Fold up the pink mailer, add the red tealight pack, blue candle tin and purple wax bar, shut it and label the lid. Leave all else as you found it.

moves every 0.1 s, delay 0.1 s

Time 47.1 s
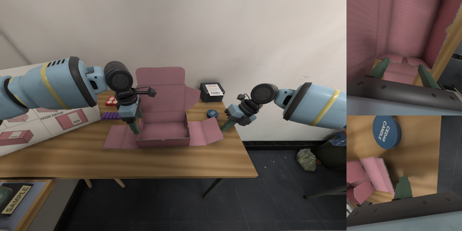C546 R559611336459591499591541505000e623547275 L462597331505600500504500400078e395539288 E499546

hold
hold
R499501501
hold
R494497500500500505500 L499511500500500500491
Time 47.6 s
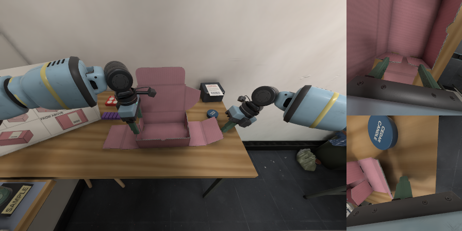C546 R559612336459591499591541505000e624548274 L462598331505600500504500400078e395539288 E499546

R483489499499500514500 L499512500
R476482499499500517500 L499512500
R476478500499500515500 L499512499
R475477500502500511540 L499513499
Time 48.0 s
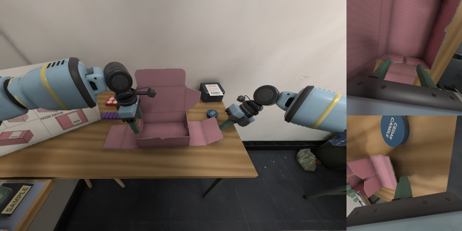C546 R553607336445583499583555505000e625550273 L462598331506600501504501400069e395539288 E499546

R473477500507500509540
R470479503512499508540e502497498
R468485506516499507540e500499500
R465490507517499506540e497502503
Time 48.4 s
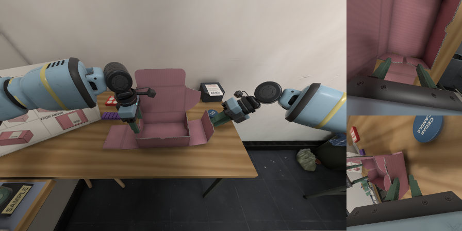C546 R541597336433574506574566512033e625550272 L462598331506600501504501400068e395539288 E499546

R463494507515499504528e492500509
R464497503513500501512
R466500496512500500500
R468502491510500500492
